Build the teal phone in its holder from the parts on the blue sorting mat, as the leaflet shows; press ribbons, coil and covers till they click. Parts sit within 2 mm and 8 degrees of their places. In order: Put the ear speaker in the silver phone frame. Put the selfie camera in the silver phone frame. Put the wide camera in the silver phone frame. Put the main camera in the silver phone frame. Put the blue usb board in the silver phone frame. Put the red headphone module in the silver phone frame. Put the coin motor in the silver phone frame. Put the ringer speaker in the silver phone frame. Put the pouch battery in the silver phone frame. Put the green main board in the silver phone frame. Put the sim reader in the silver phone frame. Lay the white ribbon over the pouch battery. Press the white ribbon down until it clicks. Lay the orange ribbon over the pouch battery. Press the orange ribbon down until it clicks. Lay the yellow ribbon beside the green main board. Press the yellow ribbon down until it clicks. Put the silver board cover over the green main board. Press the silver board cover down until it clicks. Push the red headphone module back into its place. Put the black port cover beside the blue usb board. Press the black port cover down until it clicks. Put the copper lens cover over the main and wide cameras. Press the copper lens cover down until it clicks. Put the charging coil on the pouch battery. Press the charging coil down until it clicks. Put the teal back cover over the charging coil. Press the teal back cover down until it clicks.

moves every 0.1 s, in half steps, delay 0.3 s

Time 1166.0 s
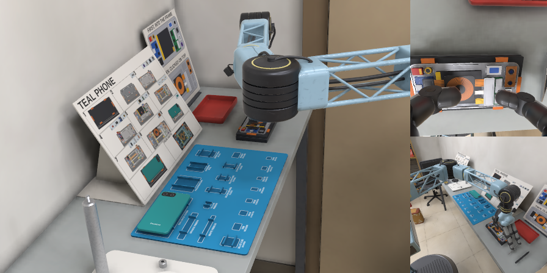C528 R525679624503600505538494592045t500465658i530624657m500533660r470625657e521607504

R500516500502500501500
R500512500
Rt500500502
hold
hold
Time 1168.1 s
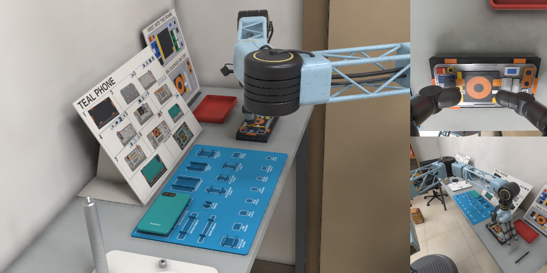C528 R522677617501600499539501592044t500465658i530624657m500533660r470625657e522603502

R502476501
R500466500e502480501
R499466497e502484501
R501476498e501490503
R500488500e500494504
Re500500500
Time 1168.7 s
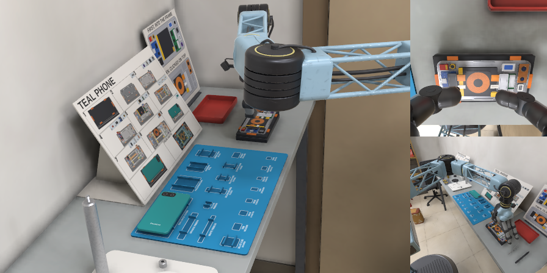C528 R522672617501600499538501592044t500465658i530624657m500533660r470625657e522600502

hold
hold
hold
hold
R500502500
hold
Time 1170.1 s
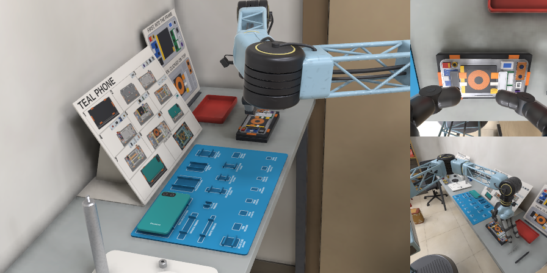C528 R522670617501600499538501592047t500464659i530623659m500534661r470624658e522599502

Rt500483499i500496501
Rt500491498i500503497m500504499r500496502
Ri500504497
R500498500t500498498i500500497m500498500r500498500
R499490497t500505499i500497497m500494500r500495500
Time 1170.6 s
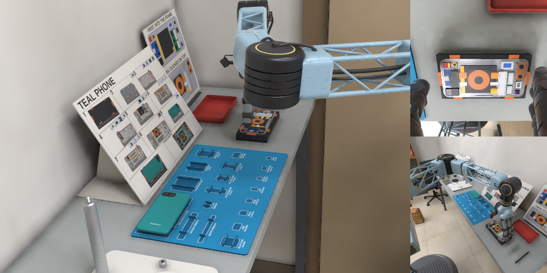C528 R522670617501600499538501592152t500413678i530589681m500589678r470592678e522599502

R500482491500502500500t500508500i500493497m500491500r500492500
R501472474500508500500t500510500i500493498m500490500r500490500e509488477
R501468456500516500500t500510500i500492499m500490500r500490500e514492456
R501468438500522500500t500509500i500491500m500490500r500490500e521490441
R500474427499526502500t500507500i500490500m500490500r500490500e527488429
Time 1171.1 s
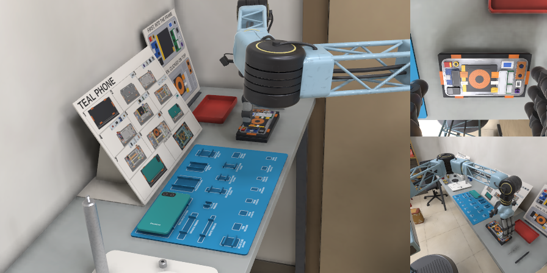C528 R522668617501600499539501592147t500413676i530584679m500584678r470585678e522598501

R497478419499528502500t500506500i500489500m500489500r500489500e533492423
R496482416500528500500t500506499i500489500m500489500r500489500e536500420
R491486416500528500500t500507499i500489500m500489500r500489500e538508421
R489488417500528500500t500507499i500489500m500489500r500489500e540506426
R484490417498528499500t500508500i500489500m500489500r500489500e541506429
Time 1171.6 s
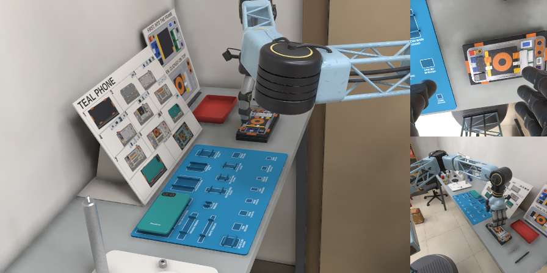C528 R522661601500600499556501583118t500426677i530569678m500568678r470569678e528595486

R482492418498528499500t500509500i500489500m500488500r500489500e543508429
R476494420500528500500t500510500i500489500m500488500r500489500e544508435
R474496421500528500500t500510500i500488500m500490500r500489500e545506439
R469498421498526499500t500510500i500495500m500495500r500495500e542508445
R465498421497526501500t500510500i500495500m500497500r500495500e540514448
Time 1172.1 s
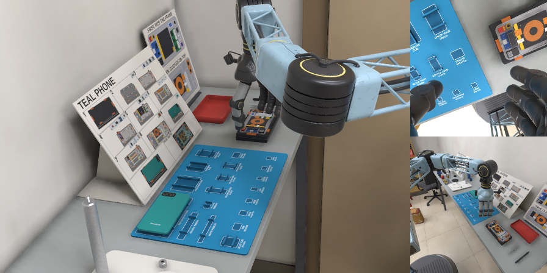C528 R519659580500600500575500567091t500436676i530552678m500551678r470552678e538597466

R461500424499528502500t500510500e540512453
R459500427499528502500t500501500i500499500m500499500r500499500e539512456
R454502429500528500500t500500499i500498500m500499500r500498500e532514466
R451502432500528500500t500501500i500499500r500499500e527514471
R446504432499528502500t500505500e525510475
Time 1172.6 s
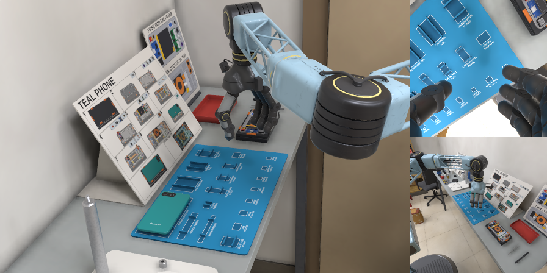C528 R510658561500600500589500547068t500450676i530542678m500541678r470542678e549600452

R446506437499528502500e520508481
R443506437497528501500t500505500e517508484
R440504440499528502500t500501500m500499500e512506488
R439510442499526502500e508508493
R436512443499526502500t500501500e504512495
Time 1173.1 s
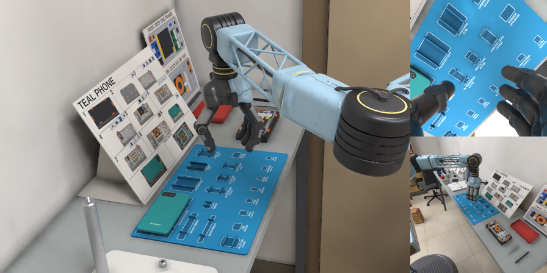C528 R498659543501600500597499523064t500453676i530541678m500541678r470541678e557604444

R435512447497528501500t500502500e496510503
R433514450499528502500e496510503
R432516452499528502500e492506507
R434520453499528502500e492506507
R433522455499528502500t500501500e489512510
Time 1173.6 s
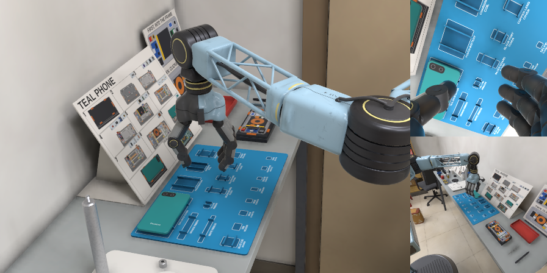C528 R482661529501600500600499499061t500455676i530541678m500540678r470541678e558607443

R436526458499526502500e485512513
R444532464499522502500e485514513
R456536472497518501500e490514511
R471532482e490516506
R484524492
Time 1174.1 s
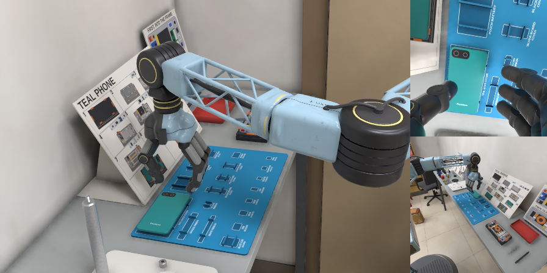C528 R466666517502600501597498475060t500457676i530541678m500540678r470541678e555609445

R496516500499500502500
hold
R502500501
hold
hold
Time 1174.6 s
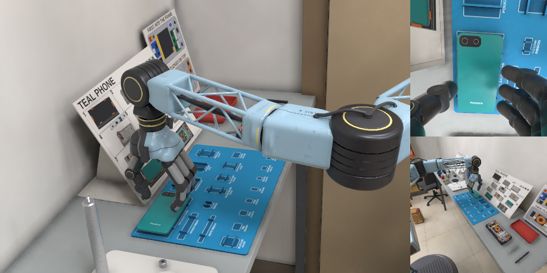C528 R459673513502600500594498467060t500457676i530541678m500540678r470541678e553612447

R503516504
R505532504498500499500
R503538504e499520502
R499526502e499516502
R500516500e500510500
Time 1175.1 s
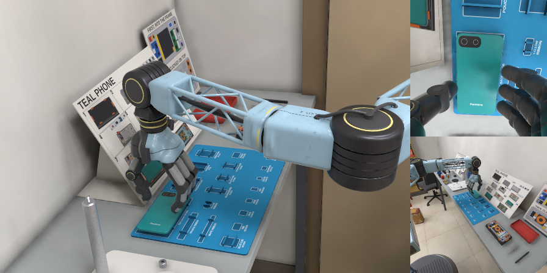C528 R459675513502600499594498467060t500457676i530541678m500540678r470541678e553612447

R502510501e500504500
R502506501e500504500
R500504500m500501500e500502500
Re500502500
hold
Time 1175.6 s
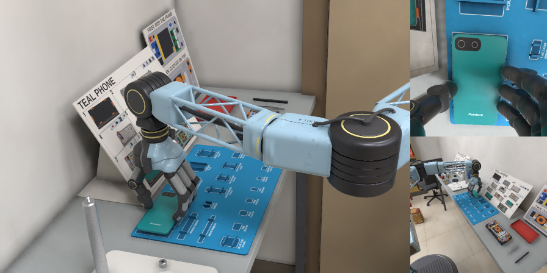C528 R459680513502600499594498467060t500457676i530541678m500540678r470541678e553615447

hold
Rt500504500i500496500m500496500r500496500
Rt500505500i500494500m500495500r500494500
Rm500495500
Rt500505500i500494500m500495500r500494500
Rt500505500i500494500m500495500r500494500
Rt500506500i500494500m500499500r500494500
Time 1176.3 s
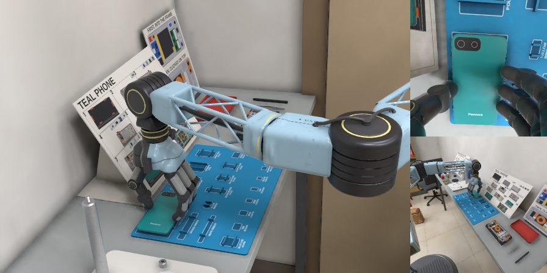C528 R459680513502600499594498467058t500458676i530539679m500539678r470539679e553615447

Rt500506500i500499500r500499500
Rt500506499i500499499r500499499
Rt500502499i500497499m500498499r500497499
Rt500504499i500495499m500496499r500495499
Rt500507498i500493499m500494499r500493499
Rt500509498i500493499
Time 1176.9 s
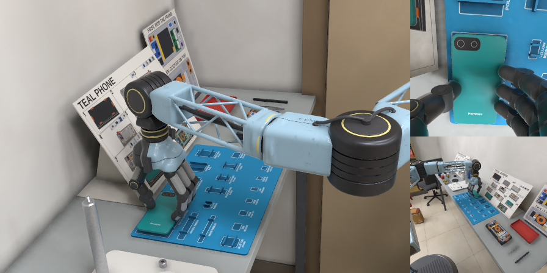C528 R459680513502600499594498467051t500463676i530537679m500537678r470537679e553615447

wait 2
R501494503
R504482506
R513472524e500488500
R528468544e496492500
R542472569e491496509
R551478584e488492512
R556482596e482494518
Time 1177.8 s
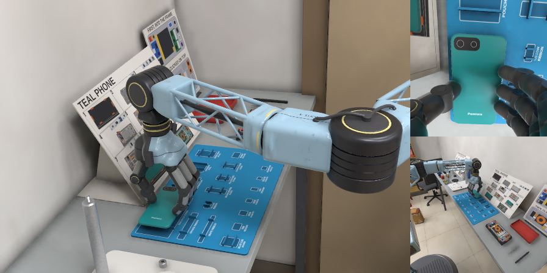C528 R461676516502600499594498467051t500462676i530536679m500536678r470536679e553613447

R560488597e482500520
R559486599e477494525
R561494600e474494527
R559496599e474500532
R559490599503500499500e469500536
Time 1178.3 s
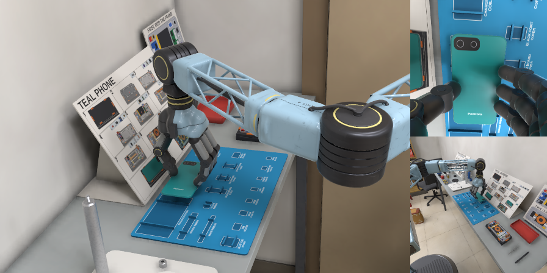C528 R474671538501600498594498467051t500462676i530536679m500536678r470536679e550612451

R560494602e469500543
R561500600e464504547
R559494599e462494551
R562500598e462504555
R557498598e461498559
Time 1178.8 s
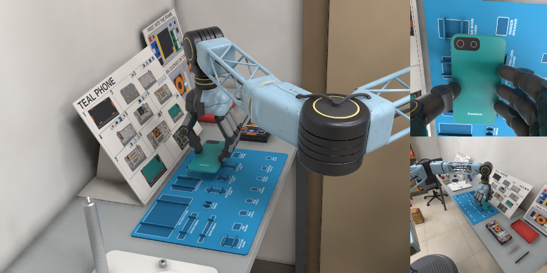C528 R489670562501600499594499467051t500462676i530536679m500536678r470536679e543612459

R559500599
R561502600
R561500600
R561502600503502499500
R560506597
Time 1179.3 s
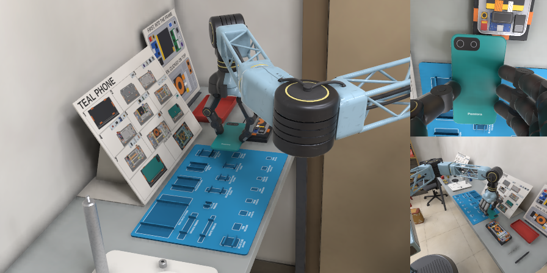C528 R504670587501600499594499467051t500462676i530536679m500536678r470536679e533610474

R555508593e465542583
R552508587e471552579
R541514568
R528512544
R514510522
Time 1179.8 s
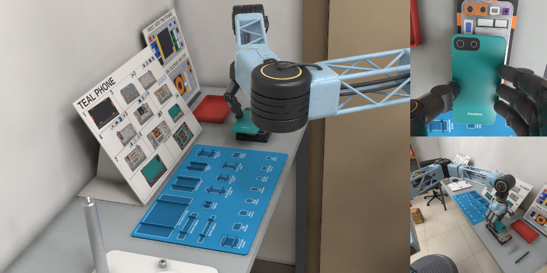C528 R519671611501600499594499466051t500462676i530536679m500536678r470536679e524607494

hold
hold
hold
hold
R500506500
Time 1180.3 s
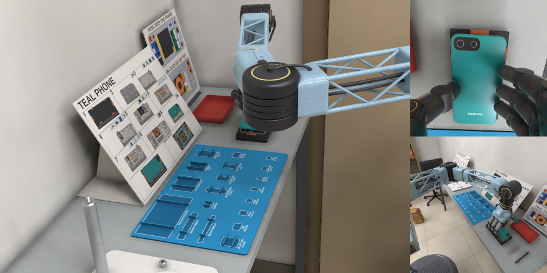C528 R524673619501600499594499466051t500462676i530536679m500536678r470536679e521611504

R500512500498500499500
R500514500
R500510500
hold
R500502500
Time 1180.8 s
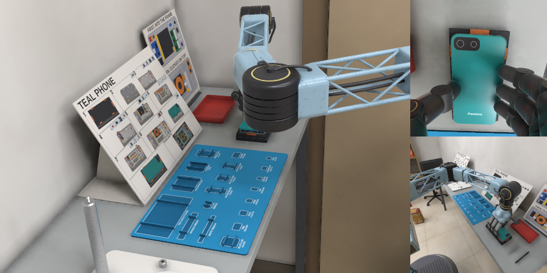C528 R524675619501600499594499466051t500462676i530536679m500536678r470536679e521612504

Rt500506499i500496499m500497499r500496499
Rt500500499i500500499m500500499r500500499
Rt500497500i500503500m500503500r500503500
Rt500496500i500503500r500504500
Ri500503500r500503500
hold
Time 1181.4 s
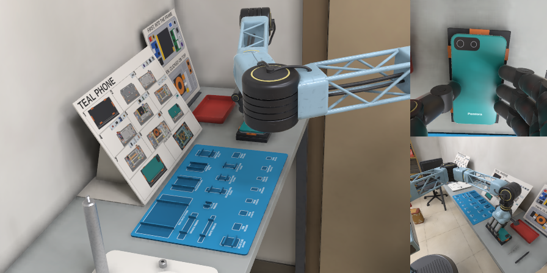C528 R524676619501600499594499466051t500462676i530537678m500537678r470536678e521612504

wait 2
R500496500
R500492500
R500486500
R500484500e499496502
R502488501
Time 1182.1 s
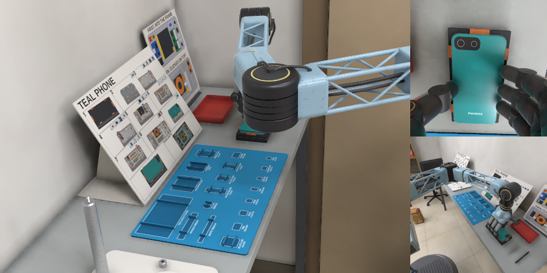C528 R524676619501600499594499466057t500459676i530540678m500539678r470540678e521612504

hold
R500496500
hold
hold
R500508500498498499500t500503500i500496500m500496500r500496500
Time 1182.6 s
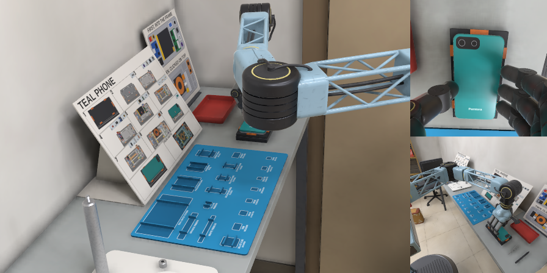C528 R524673619501600499594499466057t500459676i530540678m500539678r470540678e521611504

R500514500t500502500i500499500m500499500r500499500
R500516500498498499500t500505499i500497499m500497499r500497499
R500512500t500502500i500498500m500498500r500498500
R500512500i500499500m500499500r500499500
R500514500t500504500i500498500m500498500r500498500
Rt500505500i500497500m500497500r500497500
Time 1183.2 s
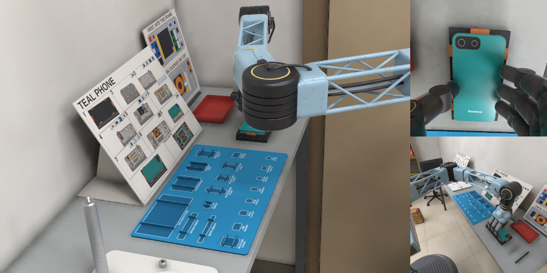C528 R524675619501600498594498467053t500461676i530538678m500537678r470538678e521611504

Rt500506499m500496500
Ri500496500
Rt500507498r500496499
hold
R500506500
R500500500e500504500
R500494500t500506499i500497499r500497499e499498502
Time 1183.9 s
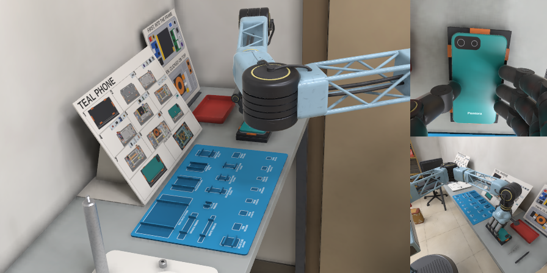C528 R524676619502600498594497467051t500462676i530537678m500536678r470536678e521612504

R500486500t500502500i500499500m500499500r500500499e500496500
R500480500t500498500i500502500m500502500r500503500
R502476501502502501500t500495500i500504500m500504500r500505501
R502482501m500504500r500504501
hold
hold
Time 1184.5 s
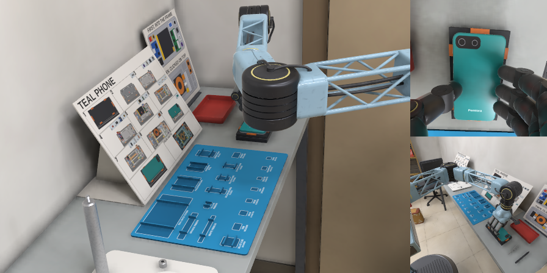C528 R524674619502600498595498467048t500464675i530536678m500535678r470536677e521611505

hold
R500486500t500498500i500502500m500502500r500502500
R503468499t500494500i500505500m500505500r500505500e496484503
R508440497t500491500i500508500m500509500r500508500e501472498
R516424494t500490500i500509500m500510500r500510500e502464501
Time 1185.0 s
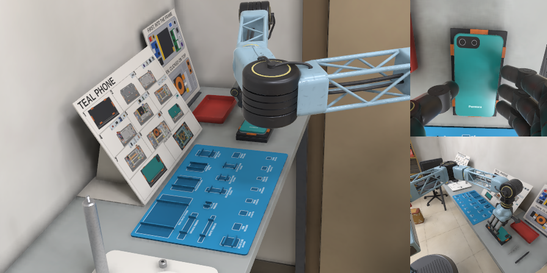C528 R524672619502600499594498467057t500459675i530539678m500539678r470539678e521610504

R527416491i500507500r500507500e504454497
R537424487
R537446487e510438489
R533468487e512432488
R519488493e509456491
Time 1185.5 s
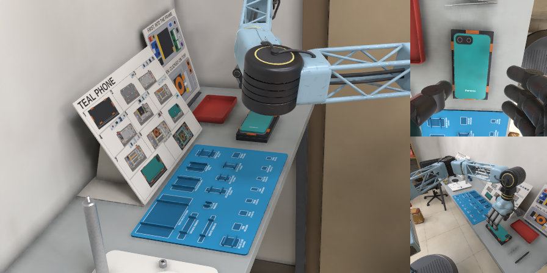C528 R528655618501600499594499466077t500449675i530549678m500550678r470549678e521602504

R508496497e504482495
hold
hold
hold
hold
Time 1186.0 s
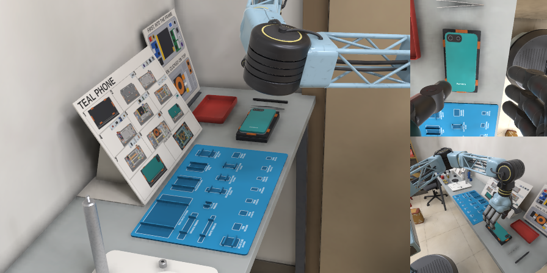C528 R533649616501600499594498467079t500448675i530550678m500550678r470550678e523591501

hold
hold
hold
hold
hold
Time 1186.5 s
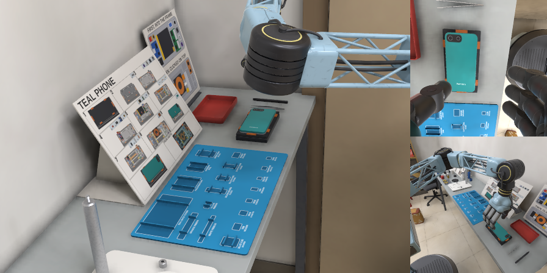C528 R533649616502600499594498467079t500448675i530550678m500550678r470550678e523591501

hold
hold
hold
hold
hold
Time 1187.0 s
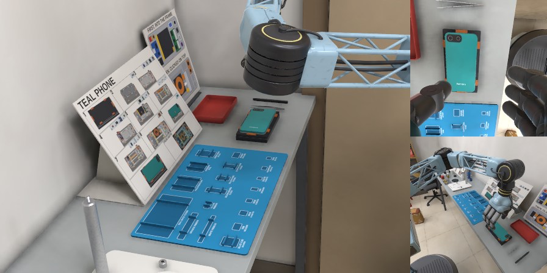C528 R533649616502600499594498467079t500448675i530550678m500550678r470550678e523591501

done
